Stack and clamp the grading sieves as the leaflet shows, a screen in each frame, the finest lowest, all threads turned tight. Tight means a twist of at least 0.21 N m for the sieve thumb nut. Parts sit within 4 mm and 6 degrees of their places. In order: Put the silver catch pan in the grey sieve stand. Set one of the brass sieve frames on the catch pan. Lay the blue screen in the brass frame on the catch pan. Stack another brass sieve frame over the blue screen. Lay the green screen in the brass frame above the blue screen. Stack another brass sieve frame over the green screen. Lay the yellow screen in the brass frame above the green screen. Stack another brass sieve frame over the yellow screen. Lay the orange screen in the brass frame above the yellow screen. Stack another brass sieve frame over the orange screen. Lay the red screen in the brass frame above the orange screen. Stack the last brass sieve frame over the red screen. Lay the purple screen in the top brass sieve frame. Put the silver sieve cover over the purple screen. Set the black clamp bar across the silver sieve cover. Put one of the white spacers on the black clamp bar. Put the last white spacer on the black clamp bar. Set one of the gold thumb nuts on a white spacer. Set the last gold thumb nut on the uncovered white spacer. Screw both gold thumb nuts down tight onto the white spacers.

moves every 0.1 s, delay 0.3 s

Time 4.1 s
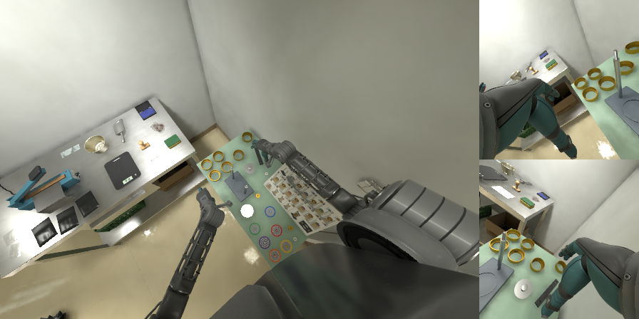C569 R521701342500600500439500580096t515488623i524605624m506606625r490540567e596638255 L456712281500600499561499421096t515512623i524395624m506394625r490460567e438643178 E462569

R502494482 L486500480500503500500
R503490468500502500500 L476501466500505500500
R504487460500503500500 L471500458500507500500
R505485454500504500500 L467500452500507500500e465476456
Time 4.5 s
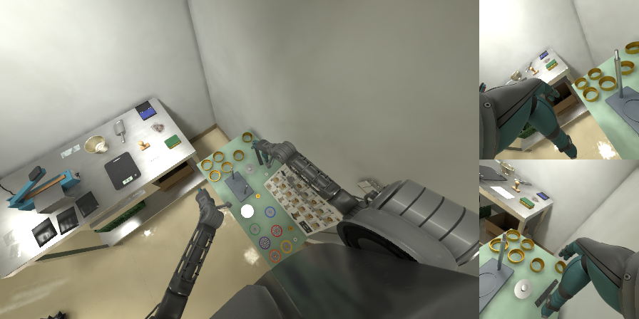C569 R521700338500600500440500580096t515488623i524605624m506606625r490540567e597638252 L453712278500600499560499420096t515512623i524395624m506394625r490460567e436642174 E462569

R505484451500504499500 L467500450500508500500e465470457
R505483451500505499500e513481461 L466500451500508500500e467466459
R504483452499505500500e521477471 L466500451500508500500e470463461
R504484455499504500500e522476476 L466501451500507500500e473461464
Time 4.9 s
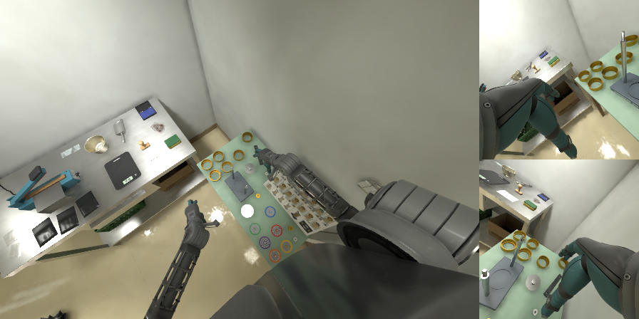C569 R523694321500600501444499583096t515488623i524605624m506606625r490540567e600634235 L441712260500600500551500414096t515512623i524395624m506394625r490460567e423633157 E462569

R503485459499503500500e518477478 L466500451500507500500e476459467
R503488468500502500500e516481486 L468499452500507500500e479458471
R503492479500502500500e511486490 L471498456500506500500e482461476
R501496490 L477498466500505500500
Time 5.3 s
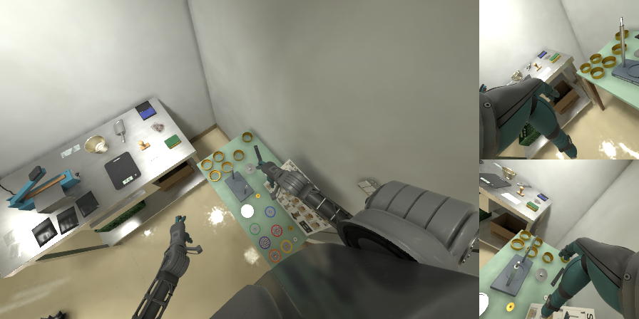C569 R525688304500600500449500586096t515488623i524605624m506606625r490540567e606627226 L428712242500600500543500410096t515512623i524395624m506394625r490460567e414621146 E462569

R500498496 L484498476500503500500
L492500488
hold
R500501501
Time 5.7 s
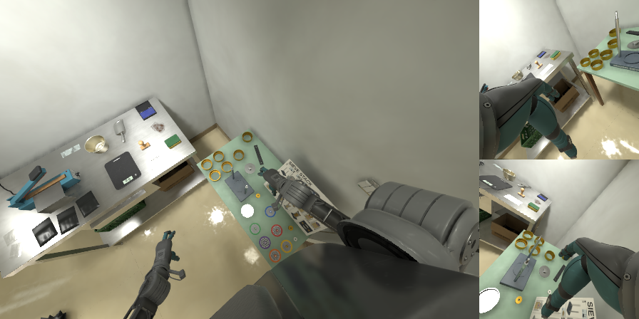C569 R525685296500600500451500587096t515488623i524605624m506606625r490540567e610621221 L417711226500600500535500406096t515512623i524395624m506394625r490460567e407606136 E462569

hold
hold
B500500497
B501500492
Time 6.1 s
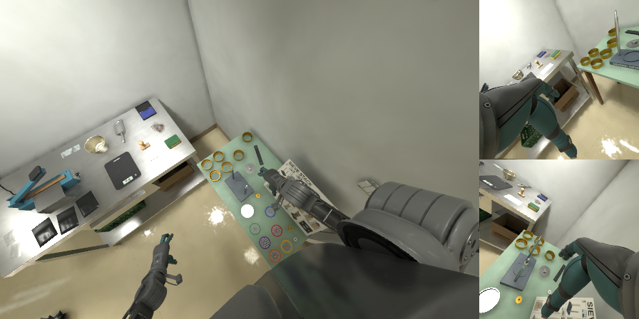C569 R525685296500600500451500587096t515488623i524605624m506606625r490540567e610621221 L416711224500600500535500406096t515512623i524395624m506394625r490460567e406603134 E462569

B503500485
B504500479
B506500473
B507500467
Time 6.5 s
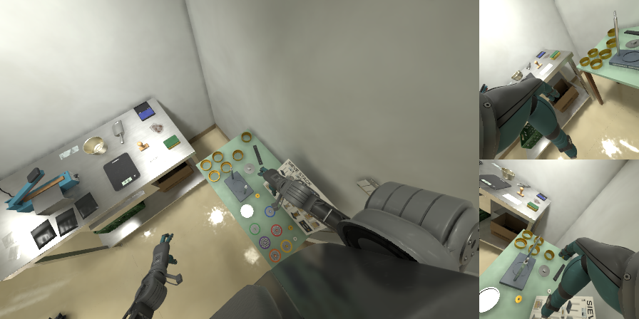C569 R526685297500600500452500588096t515488623i524605624m506606625r490540567e610621220 L416711225500600500534500406096t515512623i524395624m506394625r490460567e405603136 E462569

B509500461
B510501456
B511502451
B513502445
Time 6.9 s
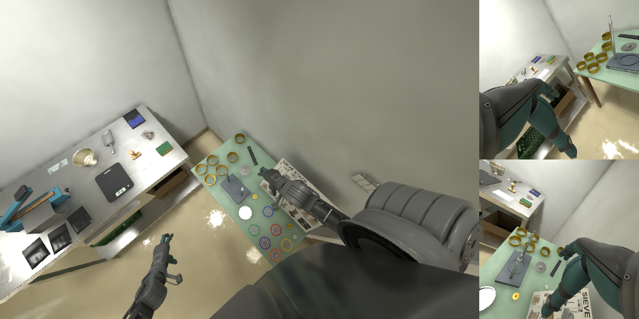C569 R534685293500600500453500588096t515488623i524605624m506606625r490540567e617621215 L423711223500600500533500406096t515512623i524395624m506394625r490460567e410604134 E462569

B515502440
B517504435
B518505431
B519506427
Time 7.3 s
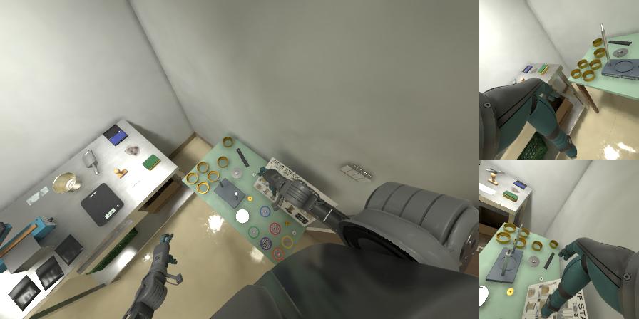C569 R532684295500600500453500588096t515488623i524605624m506606625r490540567e615619216 L421710225500600500532500405096t515512623i524395624m506394625r490460567e408602136 E462569

B520508423
B522510420
B523511417
B523513415
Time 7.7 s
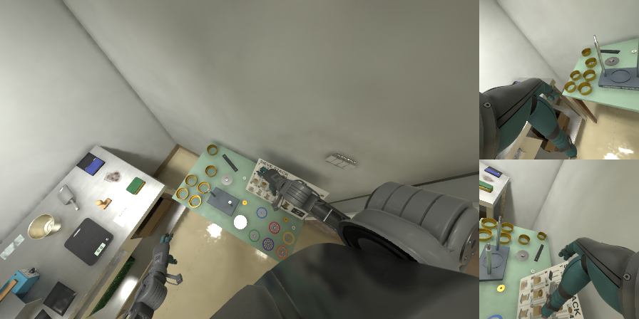C568 R533687295500600500453500588096t515488623i524605624m506606625r490540567e617623219 L422713225500600500533500406096t515512623i524395624m506394625r490460567e413605132 E462569

B523516413
B523518411
B522519409
B521520408
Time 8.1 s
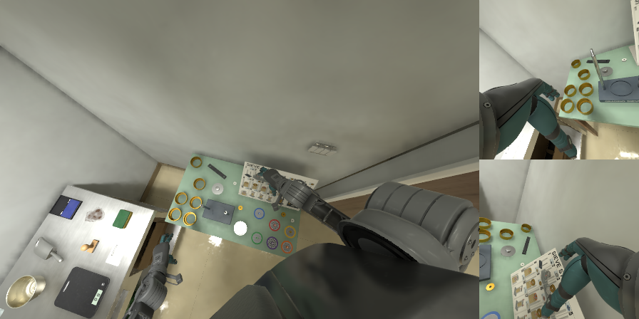C569 R534690295500600500454500589096t515488623i524605624m506606625r490540567e618626219 L423716226500600500532500405096t515512623i524395624m506394625r490460567e413608133 E462569

B520522408
B518524409
B516525409
B515525410
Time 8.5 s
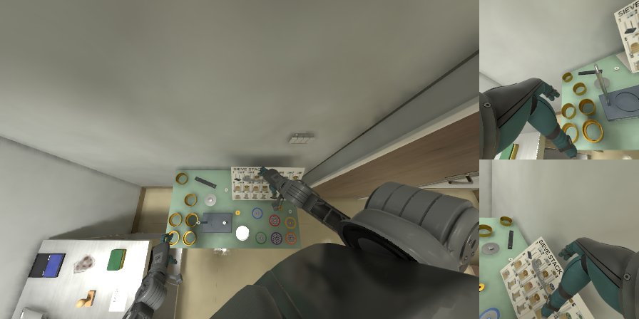C569 R535685293500600500456500590096t515488623i524605624m506606625r490540567e616621213 L422711228500600500530500405096t515512623i524395624m506394625r490460567e406603139 E462569

B513525411
B511525412
B509524414
B507524417
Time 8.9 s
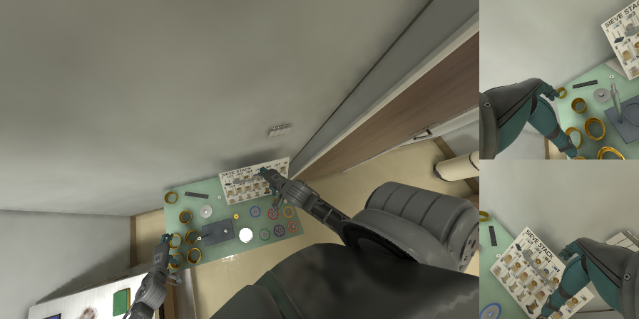C568 R533685292500600500455500590096t515488623i524605624m506606625r490540567e614621212 L420711225500600500530500405096t515512623i524395624m506394625r490460567e405604136 E462569

B504523421
B503521424
B503519427
B501518431
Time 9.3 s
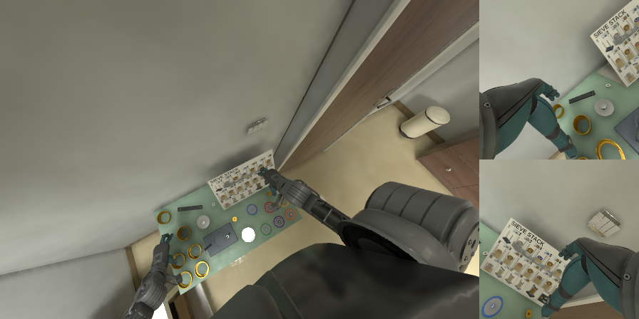C569 R535684288500600500455500589096t515488623i524605624m506606625r490540567e616620208 L422710221500600500530500405096t515512623i524395624m506394625r490460567e407603132 E462569

B499516435
L501500499 B499514440
B499513445
B499511451
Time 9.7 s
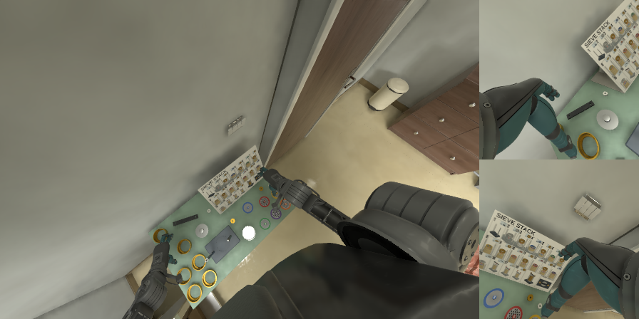C568 R536685293500600500454500589096t515488623i524605624m506606625r490540567e617621214 L423711224500600499532500405096t515512623i524395624m506394625r490460567e410603136 E462569

B499509456
B498508462
B498506467
R500500499 B499505473
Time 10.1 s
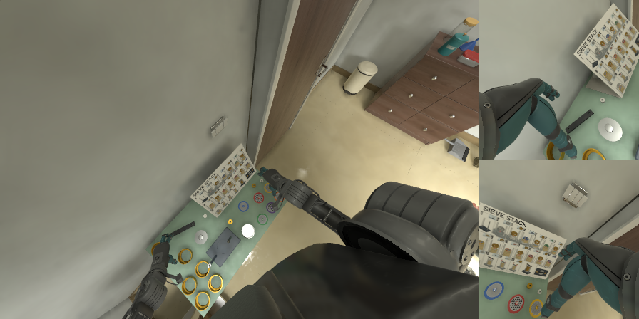C569 R534686292500600500454500589096t515488623i524605624m506606625r490540567e617622214 L423712223500600500532500405096t515512623i524395624m506394625r490460567e410604134 E462569

B499504479
B499503486
B499502492
hold
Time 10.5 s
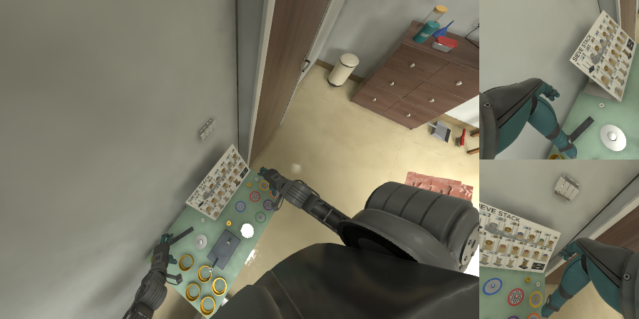C569 R531687293500600500451500587096t515488623i524605624m506606625r490540567e616623218 L422713220500600500535500406096t515512623i524395624m506394625r490460567e412605130 E462569

hold
hold
hold
hold
